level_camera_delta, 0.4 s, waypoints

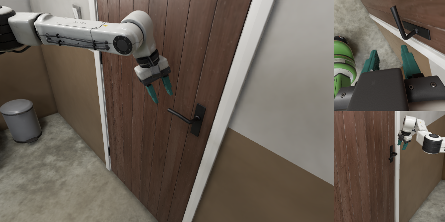R 18 309 558, 39 92 11, 81 -39 44, 46. Camera 1442, 6 56 83, 99 -11 0

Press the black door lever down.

R519532519499489495500
